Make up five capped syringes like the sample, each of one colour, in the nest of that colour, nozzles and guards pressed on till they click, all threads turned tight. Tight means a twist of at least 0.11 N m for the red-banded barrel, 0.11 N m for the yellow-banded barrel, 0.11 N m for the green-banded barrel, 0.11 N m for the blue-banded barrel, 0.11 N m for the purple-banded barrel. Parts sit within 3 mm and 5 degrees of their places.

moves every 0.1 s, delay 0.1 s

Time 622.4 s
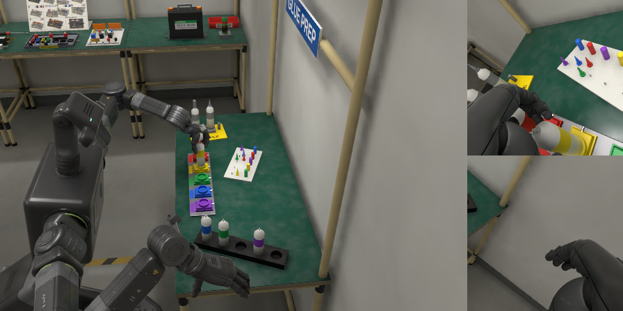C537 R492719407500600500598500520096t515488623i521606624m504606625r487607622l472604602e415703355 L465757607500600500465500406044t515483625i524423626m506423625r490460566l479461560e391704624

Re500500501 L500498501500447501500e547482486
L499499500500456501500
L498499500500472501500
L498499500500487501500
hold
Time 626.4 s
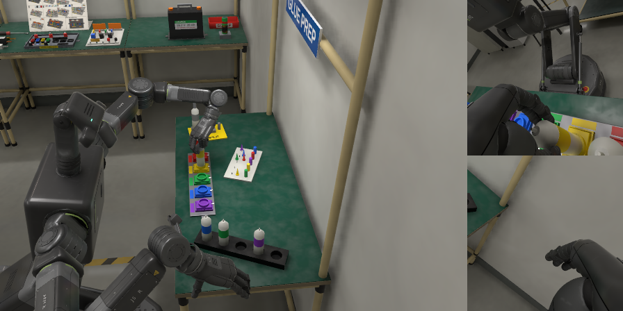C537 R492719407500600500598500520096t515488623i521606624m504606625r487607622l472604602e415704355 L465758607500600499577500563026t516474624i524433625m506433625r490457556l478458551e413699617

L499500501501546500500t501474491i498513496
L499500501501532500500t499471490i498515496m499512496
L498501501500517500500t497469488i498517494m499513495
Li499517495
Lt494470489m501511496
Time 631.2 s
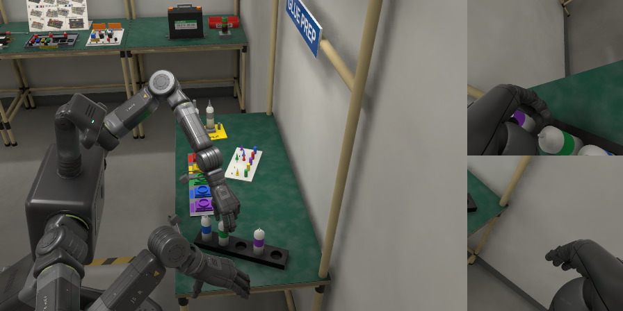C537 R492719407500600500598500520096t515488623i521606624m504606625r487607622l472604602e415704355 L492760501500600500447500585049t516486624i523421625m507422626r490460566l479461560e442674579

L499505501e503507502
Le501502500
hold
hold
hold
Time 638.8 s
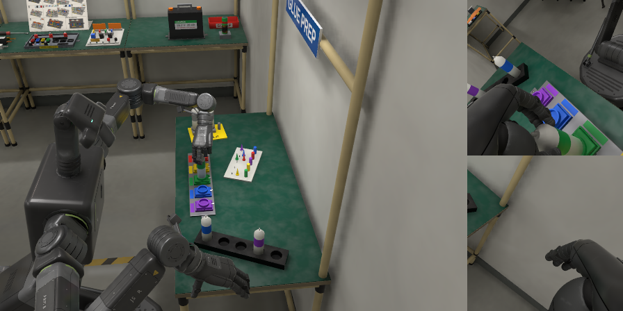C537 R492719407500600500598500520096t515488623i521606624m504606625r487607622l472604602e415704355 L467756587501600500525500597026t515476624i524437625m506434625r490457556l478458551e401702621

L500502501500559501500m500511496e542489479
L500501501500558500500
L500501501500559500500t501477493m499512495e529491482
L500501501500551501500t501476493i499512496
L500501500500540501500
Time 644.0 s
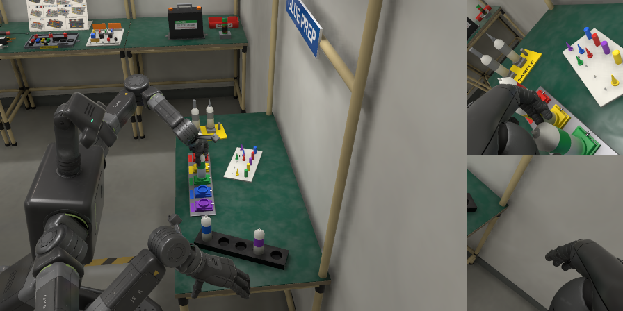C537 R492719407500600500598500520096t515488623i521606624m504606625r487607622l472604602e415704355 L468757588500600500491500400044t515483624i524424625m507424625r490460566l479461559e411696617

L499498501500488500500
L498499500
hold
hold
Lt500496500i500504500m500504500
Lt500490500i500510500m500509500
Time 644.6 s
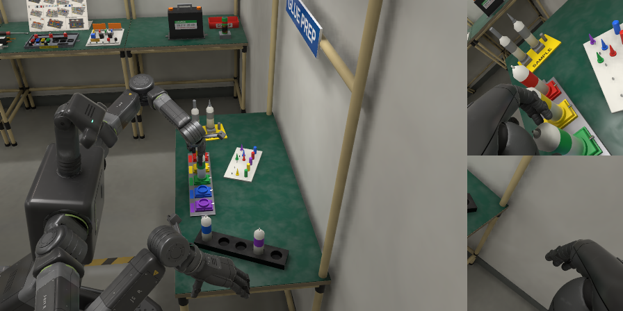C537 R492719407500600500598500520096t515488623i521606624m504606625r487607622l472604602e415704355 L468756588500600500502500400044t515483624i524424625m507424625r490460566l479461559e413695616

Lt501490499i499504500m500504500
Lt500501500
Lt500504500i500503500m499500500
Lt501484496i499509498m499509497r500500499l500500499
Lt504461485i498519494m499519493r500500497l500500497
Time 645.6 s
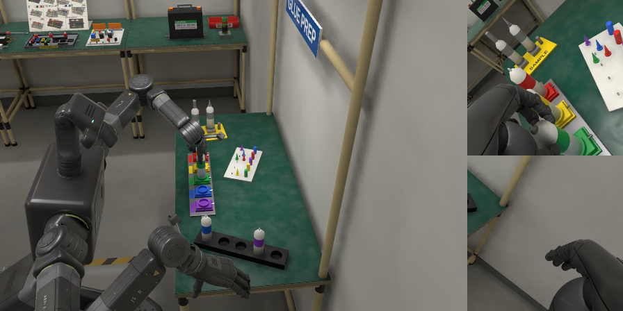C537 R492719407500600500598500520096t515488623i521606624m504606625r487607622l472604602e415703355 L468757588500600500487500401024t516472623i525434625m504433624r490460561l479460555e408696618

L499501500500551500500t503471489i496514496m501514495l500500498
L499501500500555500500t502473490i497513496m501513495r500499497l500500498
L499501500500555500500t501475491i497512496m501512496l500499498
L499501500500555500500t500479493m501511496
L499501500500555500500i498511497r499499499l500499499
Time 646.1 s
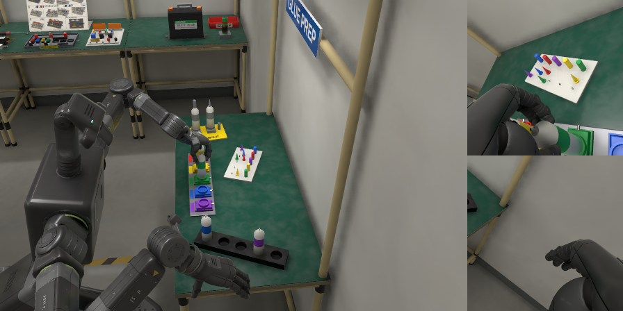C537 R492719407500600500598500520096t515488623i521606624m504606625r487607622l472604602e415704355 L468757587499600501415500447025t516473624i524434625m505432624r490459558l479460552e383707625

L499501500499552500500t501476492i498512496m501512496l500499499
L499501500499550500500t501472490i498514495m501513495r500499499
L499501500499548500500t502467487i497517495m500516494r500499499
L499501500499548499500t503464485i497518494m500517493
L499501500499549500500r500499499
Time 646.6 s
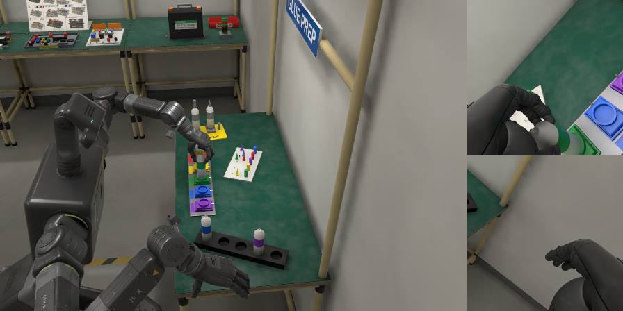C537 R492719407500600500598500520096t515488623i521606624m504606625r487607622l472604602e415704355 L467757587500600501405500530025t515473624i525435625m505433624r490458556l478458551e373712625

L499501500499550500500t503466486i496517494
L499501500499551501500t502469488i496515495m500515495e529485501
L498501500500553501500t502472489i497514495m501513495
Re499499501 L498501500500554501500t502474491i498513496m501512496e544479495
L499501500500556500500t501475492i498512497
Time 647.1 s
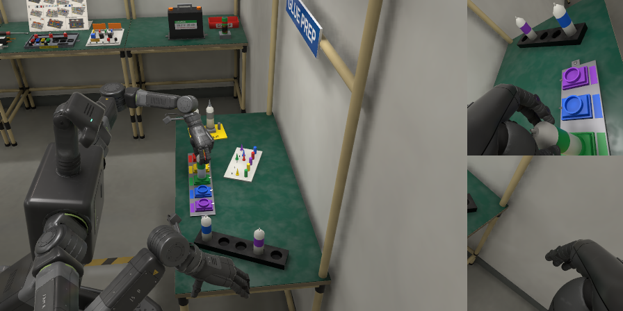C537 R492719407500600500598500520096t515488623i521606624m504606625r487607622l472604602e415703355 L467757587500600500452500588025t515473624i524434625m505433624r490457556l478458551e383708625

L499501501500556501500t501476492m500511496e551482489
L498501500500556501500t501477493i497511497
L498501500500555501500t502479494i497510497m501510497e549488483
L498501500500556501500i498509497m501509497
L499501501501555501500t502477493i498510497m501510497
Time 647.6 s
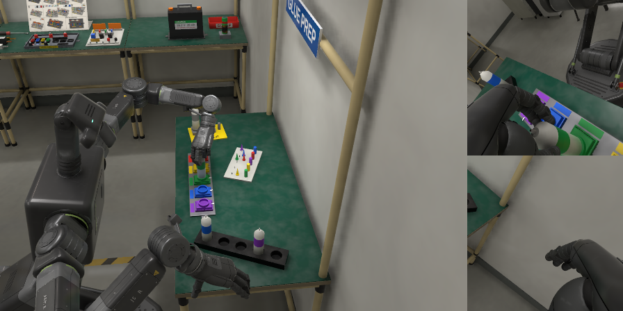C537 R492719407500600500598500520096t515488623i521606624m504606625r487607622l472604602e415704355 L467757588501600499552500586025t515474624i524435625m506433624r490457556l478458551e410699618

L499501501501556501500t502472490i498512496m500512496e533494482
L499501501501556501500t503467487i497515495m500514494
L499501501501555501500t503465486i497516494m500516494e522492485
L499501501500547501500t503464485i497517494m500516493
L499501501500534500500
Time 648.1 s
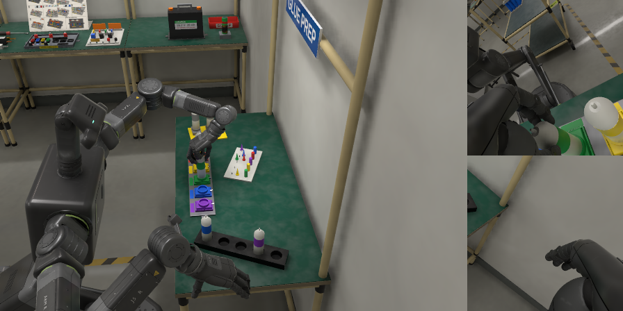C537 R492719407500600500598500520096t515488623i521606624m504606625r487607622l472604602e415704355 L467757588500600499600500510024t517473624i524434625m505433624r490457556l478458551e423696611

L498501502501520500500t500466486m501515494
L498501502501509500500t498469488i497516495m501513495
Lt496471489i497514495m501511496
Lt494474491i498513496m501509497
Lt494476492i498512496m502508497
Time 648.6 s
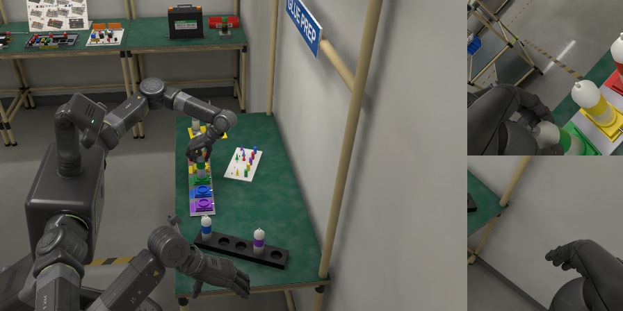C537 R492719407500600500598500520096t515488623i521606624m504606625r487607622l472604602e415704355 L467757588500600499599500485025t520474624i523434625m505434624r490457556l478458551e423696610

Lt495482495i499509498m501506498
L498501501t498494498i499503499m500502499
L498500501t501500500i500499500m499500500
L499499501t501501500i500498500
Lt501501500i500498500m500499500
L499499500t500501500i500497500m500498500
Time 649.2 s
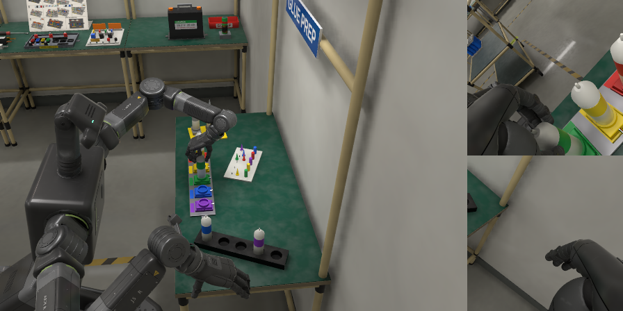C537 R492719407500600500598500520096t515488623i521606624m504606625r487607622l472604602e415704355 L467757588499600499599500485029t520477624i523432625m505433624r490457556l478458551e423696610

L499498500t499505500i500494500m500494500r500501501l500501501
L499490500t497510500i500490501m500490501r500503503e500490498
L499481499500499500500t496509500m501492501r500502506l501502505e498482495
L500473491500493500500t497504500l501501504e501477492
L501471480500485500500t498500500m501498500r500500503l501502504e505480490
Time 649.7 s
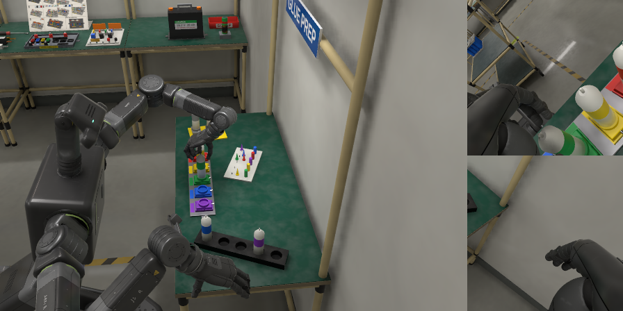C537 R492718407500600500598500520096t515488623i521606624m504606625r487607622l472604602e415703355 L467751587499600500599500488049t516486624i523422626m506423625r490460561l479460555e423690609

L503477464500475500500r500500502l501501503e508486489
L505484452500467500500t499499500r500500502e511492489
L505492445500463500500r500500502l500500502e510494490
L505495443500462500500r500500502e506493492
L505496443499462500500r500500502e504496495
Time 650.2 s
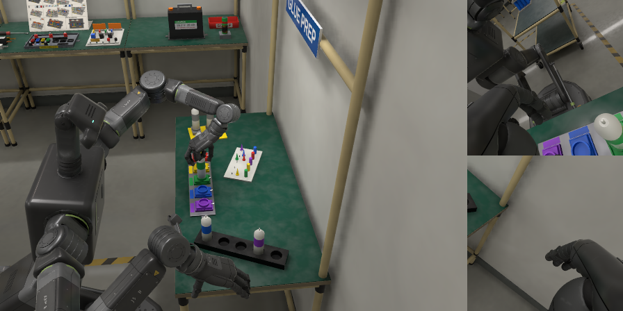C537 R492719407500600500598500520096t515488623i521606624m504606625r487607622l472604602e415704355 L470744564499600501591500540049t515485624i523422626m506422625r490460564l479462558e427685604

L505497443499462499500l500499501e504505499
L505499443499462499500e502513504
L505501443499461500500
L505500444499462500500
L505501443499462499500
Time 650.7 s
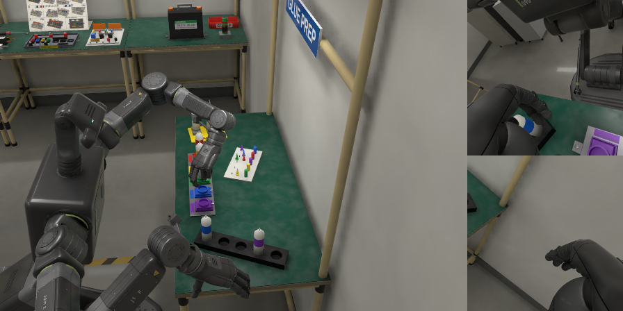C537 R492719407500600500598500520096t515488623i521606624m504606625r487607622l472604602e415703355 L473744539499600501554500584048t515485624i523422626m506422625r490460566l479461559e429687603

L505502443499462499500
L505504447499464499500
L504505454499469499500
L503506461499474499500
L502507471499479499500
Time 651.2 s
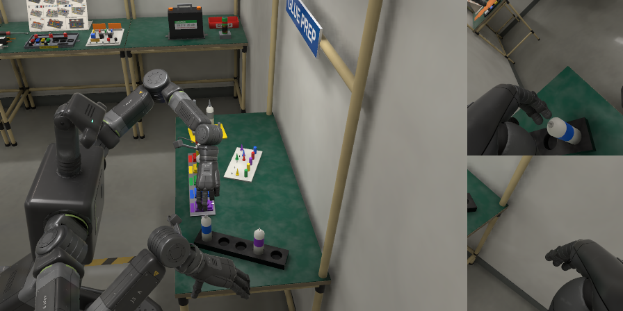C537 R492719407500600500598500520096t515488623i521606624m504606625r487607622l472604602e415703355 L476746511499600500494499600048t515485624i523422626m506422625r490460566l479461559e433680596

L501508481499485499500
L500505491500492499500
hold
hold
hold
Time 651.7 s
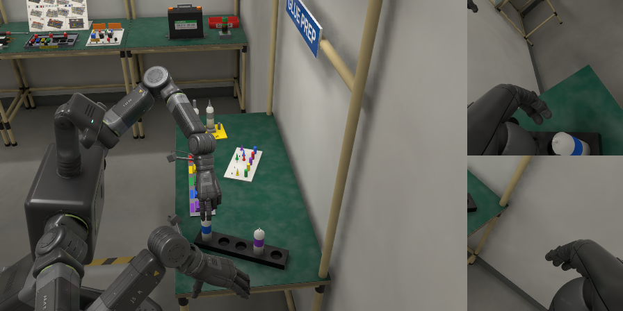C537 R492719407500600500598500520096t515488623i521606624m504606625r487607622l472604602e415703355 L476748506499600500480499598048t515485624i523422626m506422625r490460566l479461559e434676592

hold
L500506501
L500514501
L500520501499500499500
L500522501e506506497
L499520501e505503496
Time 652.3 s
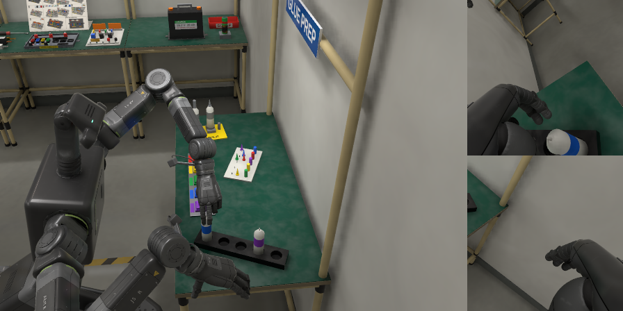C537 R492719407500600500598500520096t515488623i521606624m504606625r487607622l472604602e415703355 L477755506500600499480501598048t515485624i523422626m506422625r490460566l479461559e436679592

L499517501e505503496
L499512501e505507498
L499508501
L499504501
hold
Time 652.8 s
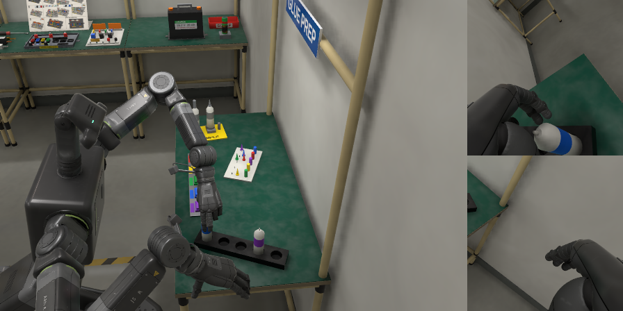C537 R492719407500600500598500520096t515488623i521606624m504606625r487607622l472604602e415704355 L477761506500600499480501598048t515485624i523422626m506422625r490460566l479461559e438680591

hold
L499499500
hold
Lt500495500i501506499m500505500
hold
Lt500495500i500505500m500505500
Lt500496500i500504500m500505500
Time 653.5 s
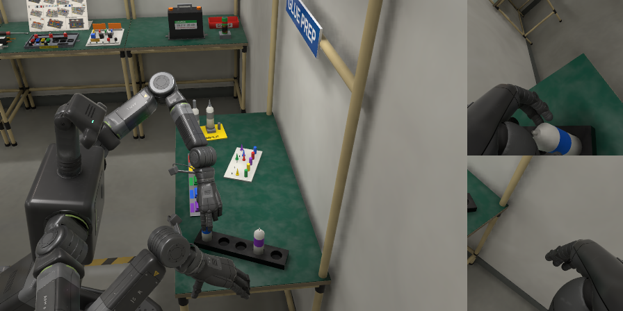C537 R492719407500600500598500520096t515488623i521606624m504606625r487607622l472604602e415704355 L477762506500600500480501598039t515481624i524427625m506426625r490460566l479461559e438680590

Lt500496500i500504500m500505500
Lt500496500i500505500m500505500
Lt500496500i500505500m500505500
Lt500499500i500505500m500505500
Lt500501500i500505500m501500500
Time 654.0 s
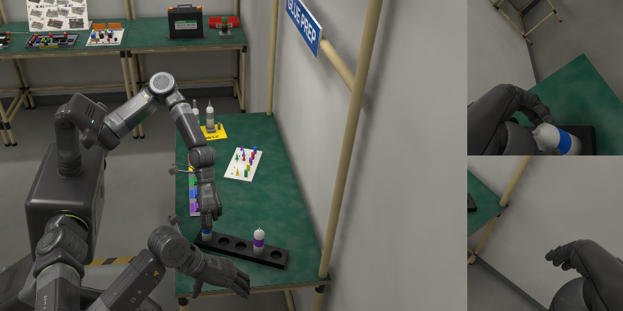C537 R492719407500600500598500520096t515488623i521606624m504606625r487607622l472604602e415704355 L477761506501600499480501598029t515477625i524433625m506432626r490460566l479461559e438680591

Lt500496499i500501500m500502499
Lt501486497i499503499m500505498r500500498l500500498
Lt501479495i499506498m499509497r500500497
L499494501t501484496m500508497l501500497
L499483501i499507498m500509497r500500497
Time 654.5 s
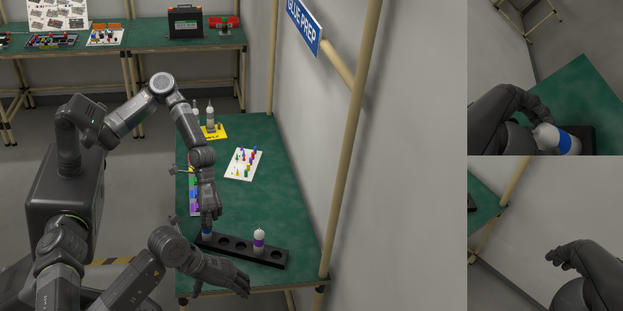C537 R492719407500600500598500520096t515488623i521606624m504606625r487607622l472604602e415704355 L477761506500600500480501598026t515475624i524434625m506433625r490460563l479461557e438680591

L499475504500494500500r500500497l501499498
L498473509500484500500r500500497l500500498e481474503
L497478516500474500500t501483496i498508498m500510497r500500497l500500498e475468503
L496482523500468500500t501481495i498509497m500511496l500500498e470466502
L496488526500466500500t502479494i498510497r500499497l500499498e469461494
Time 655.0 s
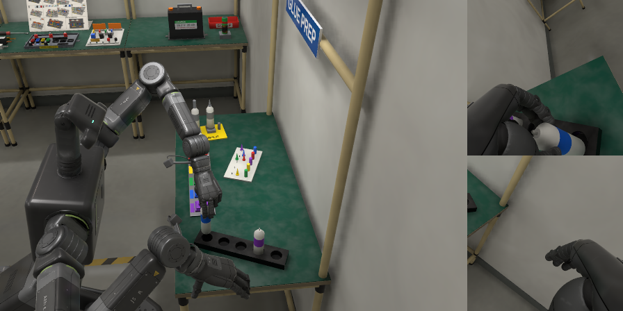C537 R492719407500600500598500520096t515488623i521606624m504606625r487607622l472604602e415704355 L476751510501600500457500590026t515476624i524435625m506433626r491460559l479460554e431672592

L496491526500466500500m499511496l500499498e470456483
L496492526500467501500l500499498e474464484
L496493527500466501500r499499499e480487502
L496495530500463500500e486510522
L497495532500462499500e492523530
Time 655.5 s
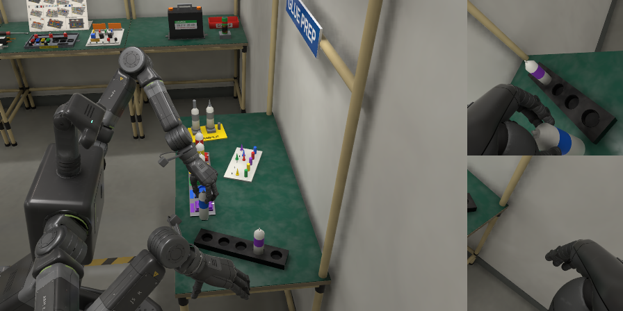C537 R492719407500600500598500520096t515488623i521606624m504606625r487607622l472604602e415704355 L474747525500600500411500546026t516475624i523435625m506433625r490459557l478459551e416658592

L497495532500461500500i499510497r500498499l500499499e497525527
L497496532500461500500e501525521
L496497531500462500500e505525516
L496498531500462500500e508524513
L496498531500462501500e510522509
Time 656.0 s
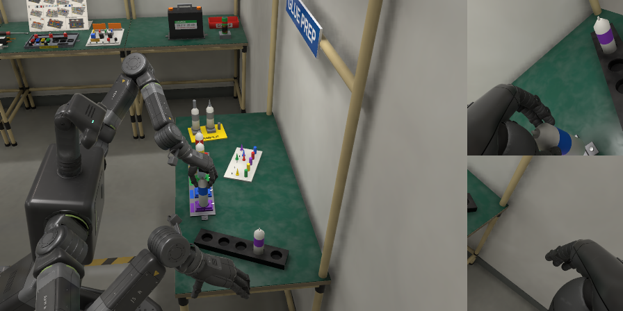C537 R492719407500600500598500520096t515488623i521606624m504606625r487607622l472604602e415703355 L473746540501600500402501482026t516475624i524435625m506433625r490457556l478458550e416670603

L495500532500462501500e509513502
L495501532500461501500e507503497
L496501531501461501500e508497493
L496502531501462501500e507497494
L495503530500463501500e507499494
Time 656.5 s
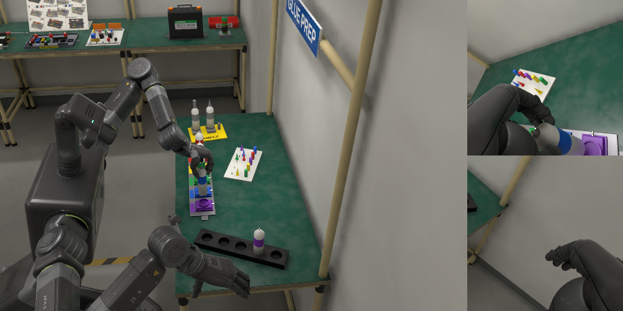C537 R492719407500600500598500520096t515488623i521606624m504606625r487607622l472604602e415704355 L471747556500600500434500425026t516475624i524435625m506433625r490457556l478458550e419673603

L495505529500464501500e506500496
L496506525500468500500e507502496
L497507520501474500500e507503497
L498506514500480500500e507504497
L498506509500486500500e506504498
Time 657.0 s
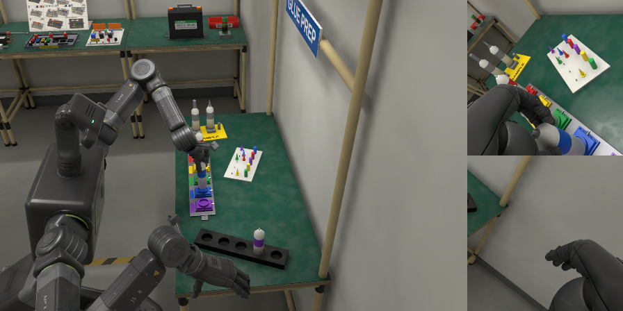C537 R492719407500600500598500520096t515488623i521606624m504606625r487607622l472604602e415704355 L470749567500600500475500403026t516475624i524435625m506433625r490457556l478458550e421674602

L498503505500493500500e503501498
hold
L499499500
L499499500500500500500
hold
L500502501t500480495
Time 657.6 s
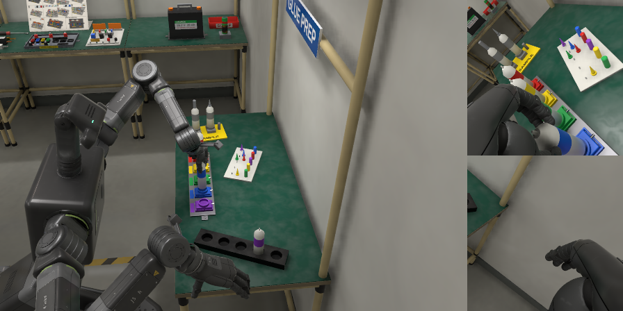C537 R492719407500600500598500520096t515488623i521606624m504606625r487607622l472604602e415704355 L470751568500600500484500401026t516475624i524435625m506433625r490457556l478458550e422674601

L500508501501500501500
L500511501
L499511500t501482495i499508497m500510496
L499506500t501484496i499507498m500509497
L499502500t501485496i499506498m500508497
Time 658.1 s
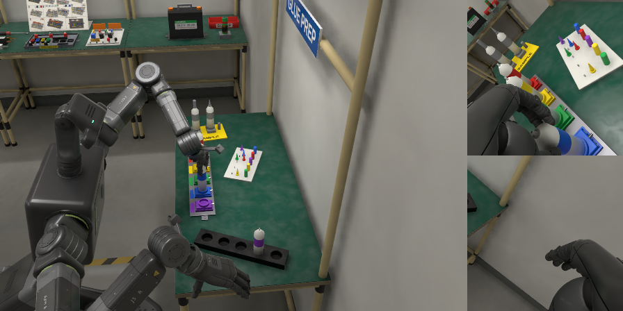C537 R492719407500600500598500520096t515488623i521606624m504606625r487607622l472604602e415704355 L470755568499600501485501401026t515475624i524435625m506433625r490457556l478458550e425676601

L499501500500507500500t501483496i498507498m500509497
L499501500500520500500i498508498e489509514
L498501500499536500500t501481495i498509498m500510496e476521528
L498501500499548500500t501480495m500511496e464537540
L498501501500555500500
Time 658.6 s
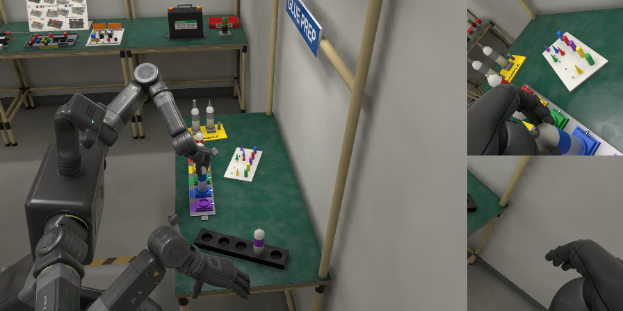C537 R492719407500600500598500520096t515488623i521606624m504606625r487607622l472604602e415704355 L470756568499600501453501412026t515475624i523435625m506433625r490457556l478458550e417683610

L498501501500558500500t501481495m500510496
L498501500500557500500
L498501500500555499500t500483496i499508498m500509497
L498501501500551499500
L498501501499549499500
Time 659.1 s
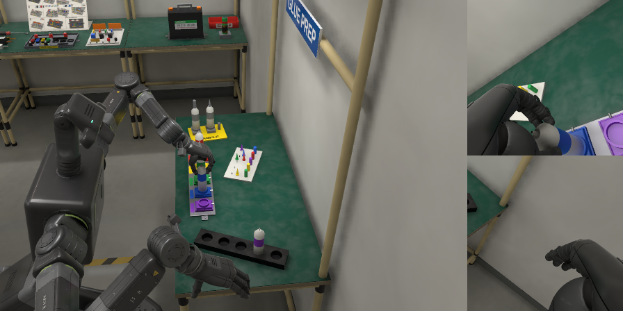C537 R492719407500600500598500520096t515488623i521606624m504606625r487607622l472604602e415704355 L470756567500600502403500477026t516475624i523435625m506433625r490457556l478458550e396697622

L499501501499547500500t500484496
L499501501499545500500m500508497
L499501501500544499500t500485496i499507498
L499501501500544499500
Re500500499 L499501502500545500500e515503499
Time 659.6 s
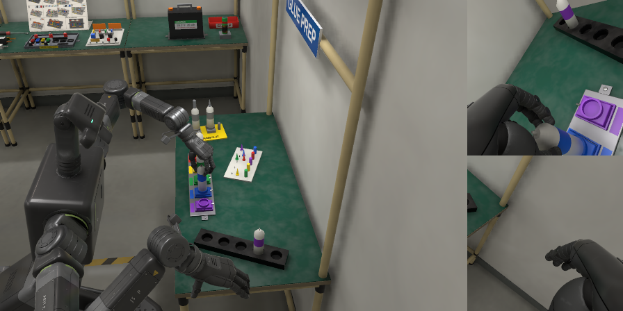C537 R492719407500600500598500520096t515488623i521606624m504606625r487607622l472604602e415704355 L470756567501600501420501559026t516475624i524435625m506433625r490457556l478458550e386705625

Re500500499 L500501502499547500500t500483496i499508498m500509497e524505497
L499501501499551500500t500481495i499509497m500510497
L499501501500555500500
L500501501500557500500
L500501501500559501500
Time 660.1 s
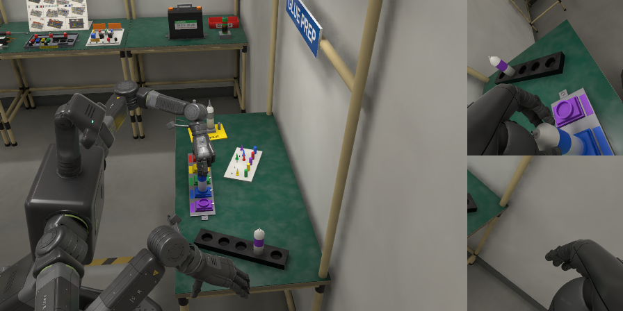C537 R492719407500600500598500520096t515488623i521606624m504606625r487607622l472604602e415704355 L469756568502600500482500598026t516475624i524435625m506433625r490457556l478458550e397705623

L500501501500559501500
L500501501500558501500e549494476
L500501501500559500500e545490474
L500501501500558500500
L500501501500558500500e534492475
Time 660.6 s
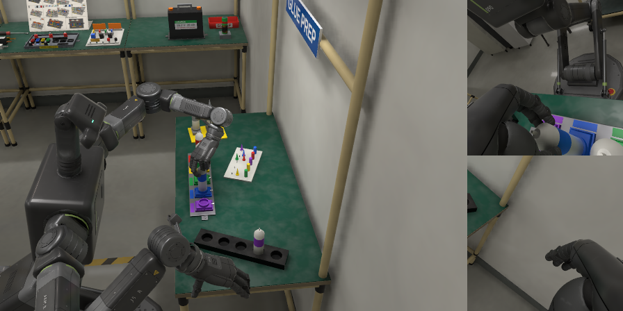C537 R492719407500600500598500520096t515488623i521606624m504606625r487607622l472604602e415703355 L469756568500600498579501561026t516475624i524435625m506434625r490457556l478458550e424702611

L500501500500559500500e529481474
L500501500501552500500e521475477
L500501500501540501500
L500501501501526501500
L499501501
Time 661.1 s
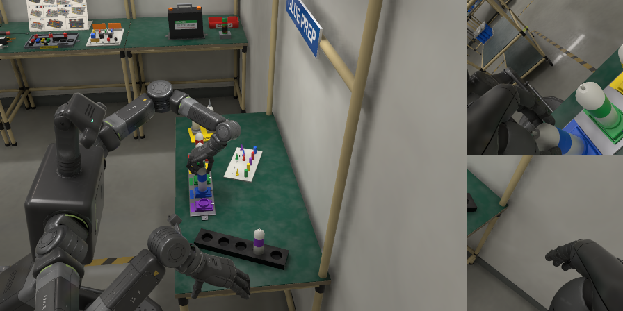C537 R492719407500600500598500520096t515488623i521606624m504606625r487607622l472604602e415703355 L470756568499600499599501487026t516475624i524435625m506434625r490457556l478458550e433695603

L499501501500504500500
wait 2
Lt500485496i499506498m500507497
Lt500495499i500502499m500503499
Lt500501500i500499500m500499500
Lt500501500i500499500m500499500
Lt500502500i500498500m500498500
